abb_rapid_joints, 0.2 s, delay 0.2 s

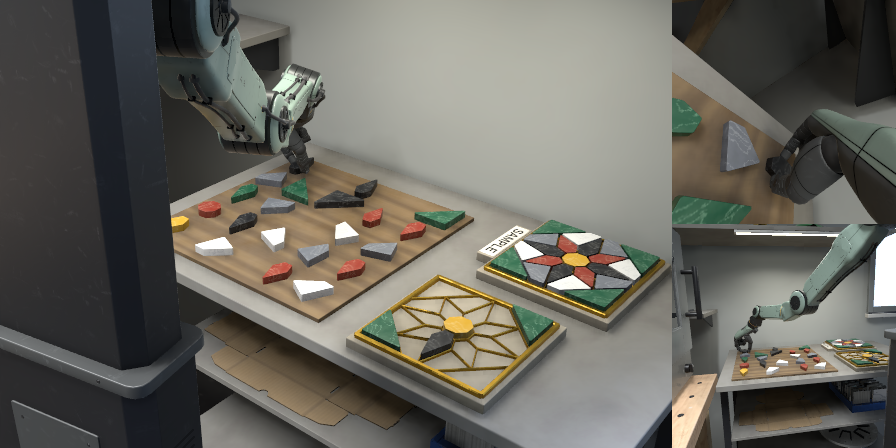R joints -17 45 43 16 -48 -56, 815 271 30, 30 -17 -94, 50 87 0, 15, tips 20 33 148, 20 81 150, 8 53 85, -14 48 76. Torso joints 735. Base. Camera -711 -634 821, 78 41 -47, 47 -88 1
MoveAbsJ [-17.4,44.6,42.6,15.8,-48.2,-55.7], vmax, fine, tool0;
g_MoveTo 14.5;
Set_thumb [19.7,33.4,148.4];
Set_index [20.0,81.5,149.8];
Set_middle [8.1,52.6,85.1];
Set_ring [-13.5,48.3,75.7];
Set_torso [735.0];
Set_base [0.0,0.0,0.0];

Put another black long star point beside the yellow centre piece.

MoveAbsJ [-17.4,43.7,46.9,15.1,-51.5,-54.6], vmax, fine, tool0;
g_MoveTo 0.2;
Set_thumb [20.7,43.5,146.4];
Set_index [21.0,72.4,148.0];
Set_middle [8.1,52.7,78.3];
Set_ring [-13.5,49.3,70.7];
Set_base [0.1,0.0,0.0];
